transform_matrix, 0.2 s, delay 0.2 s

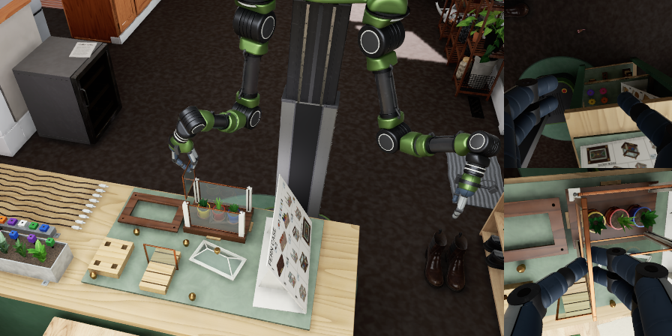R 407 -403 1128, 0 13 -99, 0 99 13, 0, tips 0 -7 145, 12 8 146, -12 7 146. L 435 558 1174, 0 0 -100, 97 -24 0, 59, tips 0 39 145, 12 -38 147, -12 -38 147. Base. Camera 1560 82 2301, -71 -15 -69, -21 98 1
right matrix: -1.000 -0.002 -0.004 0.407 -0.003 0.991 0.135 -0.403 0.003 0.135 -0.991 1.128; gripper: 0.000; thumb: 0.000 -0.007 0.145; index: 0.012 0.008 0.146; middle: -0.012 0.007 0.146
left matrix: 0.241 0.970 0.001 0.435 0.970 -0.241 0.001 0.558 0.001 0.000 -1.000 1.174; gripper: 0.059; thumb: 0.000 0.039 0.145; index: 0.012 -0.038 0.147; middle: -0.012 -0.038 0.147
base: 0.000 0.000 0.000

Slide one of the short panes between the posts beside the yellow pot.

right matrix: -1.000 -0.003 -0.004 0.407 -0.003 0.991 0.135 -0.403 0.004 0.135 -0.991 1.117; thumb: 0.000 0.015 0.132; index: 0.012 -0.013 0.135; middle: -0.012 -0.014 0.134
left matrix: 0.241 0.971 0.001 0.435 0.971 -0.241 0.001 0.558 0.001 0.001 -1.000 1.174; gripper: 0.060; thumb: 0.000 0.038 0.145; index: 0.012 -0.037 0.147
